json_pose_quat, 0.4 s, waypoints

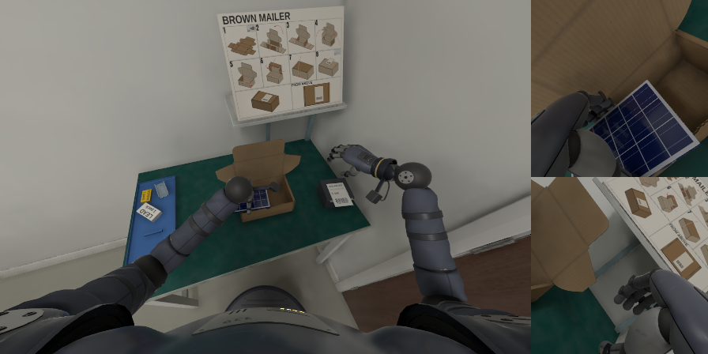R 544 -256 996, 46 16 -87, 63 63 45, 50, tips 15 14 125, 21 79 126, 4 79 125, -12 80 122, -28 82 109. L 482 67 869, -8 0 -100, -99 -11 8, 96, tips 15 7 125, 20 -106 121, 4 -104 125, -12 -104 122, -28 -102 103. Base. Head 0 52. Camera 125 0 1469, 62 0 -79, 0 -100 0
{"right": {"position": [0.544, -0.256, 0.996], "rotation": [0.185, 0.394, 0.884, 0.171], "gripper": 0.050, "thumb": [0.015, 0.014, 0.125], "index": [0.021, 0.079, 0.126], "middle": [0.004, 0.079, 0.125], "ring": [-0.012, 0.080, 0.122], "little": [-0.028, 0.082, 0.109]}, "left": {"position": [0.482, 0.067, 0.869], "rotation": [0.029, 0.743, -0.668, -0.030], "gripper": 0.096, "thumb": [0.015, 0.007, 0.125], "index": [0.020, -0.106, 0.121], "middle": [0.004, -0.104, 0.125], "ring": [-0.012, -0.104, 0.122], "little": [-0.028, -0.102, 0.103]}, "base": [0.000, 0.000, 0.000], "head": [0.000, 0.908]}

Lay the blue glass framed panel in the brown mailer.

{"right": {"index": [0.021, 0.080, 0.126]}, "left": {"position": [0.524, 0.000, 0.864], "rotation": [0.010, 0.786, -0.619, -0.005], "gripper": 0.082, "thumb": [0.012, -0.018, 0.128], "index": [0.020, -0.102, 0.122], "middle": [0.005, -0.089, 0.126], "ring": [-0.012, -0.095, 0.124]}, "head": [0.001, 0.905]}
